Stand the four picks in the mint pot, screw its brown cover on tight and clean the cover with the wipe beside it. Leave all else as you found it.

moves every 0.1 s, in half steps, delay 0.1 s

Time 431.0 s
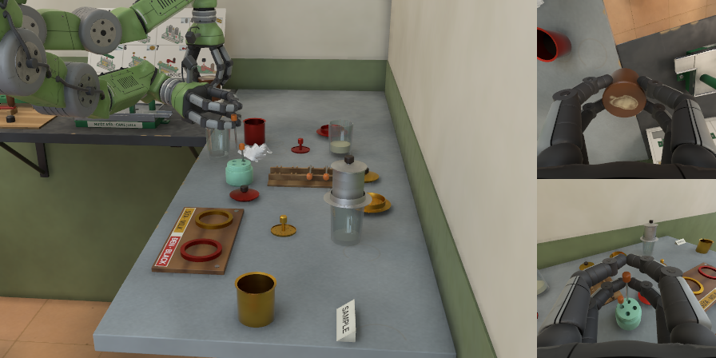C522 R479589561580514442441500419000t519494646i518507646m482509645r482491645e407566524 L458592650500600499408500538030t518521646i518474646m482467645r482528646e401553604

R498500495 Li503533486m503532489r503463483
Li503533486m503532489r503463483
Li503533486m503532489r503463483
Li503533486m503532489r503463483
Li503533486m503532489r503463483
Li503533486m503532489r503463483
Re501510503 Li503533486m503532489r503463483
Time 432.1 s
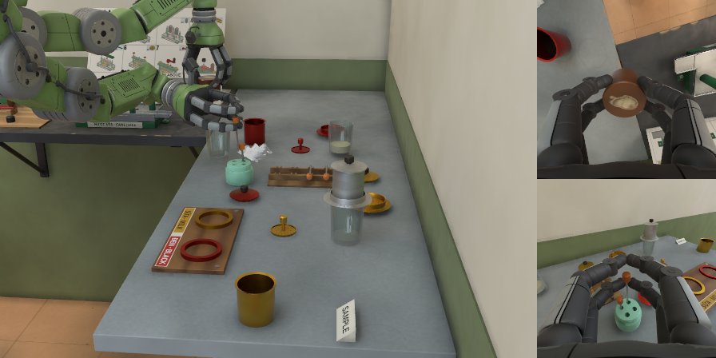C522 R481591559580516442441501419000t519494646i518507646m482509645r482491645e408569523 L458592650500600499408500538030t518521646i518474646m482467645r482528646e401553604

R514528484 Li503533486m503532489r503463483
R504526491i500497499 Li503533486m503532489r503463483
R500520496502500501500t500498500i500501500m500501500r500499500 Li503533486m503532489r503463483
R499512497t500492501i500507501m500505501r500495501 Li503533486m503532489r503463483
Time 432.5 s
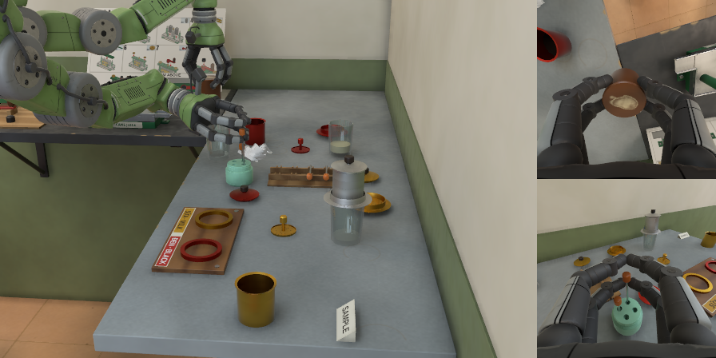C522 R484597557579518442441500419000t519493646i518507646m482509645r482491645e408570522 L458592650500600499408500538030t518521646i518474646m482467645r482528646e401553604

R498504499t500489500i500511500m500508501r500492501 Li503533486m503532489r503463483
Rt500491500i500510501m500507501r500493501 Li503533486m503532489r503463483
Li503533486m503532489r503463483
Li503533486m503532489r503463483
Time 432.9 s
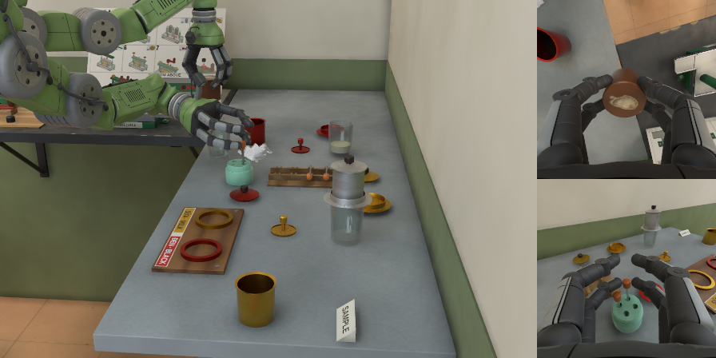C522 R484598557579519442441500419018t519483646i518517647m482516647r482484647e409570522 L458592650500600499408500538030t518521646i518474646m482467645r482528646e401553604

R500498496 Li503533486m503532489r503463483
R504494495503504504500i500499500 Li503533486m503532489r503463483
R511492496509508509500t500501500 Li503533486m503532489r503463483
R525488494518518517500 Li503533486m503532489r503463483
